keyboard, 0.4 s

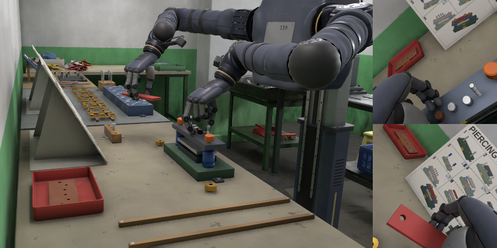R -136 199 1235, 0 100 -1, -69 0 -72, 30, tips 15 24 124, 24 69 125, 7 69 125, -10 42 56, -22 42 51. L 45 249 1030, 0 100 0, 93 0 37, 26, tips 15 -26 124, 24 -67 126, 6 -68 125, -10 -40 66, -22 -39 60. Base. Camera 352, 1 23 97, 100 -3 0

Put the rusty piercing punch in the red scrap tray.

R> x15 L> d1 f1 x10 thumb 0 -5 0 index 1 6 0 middle 0 5 0
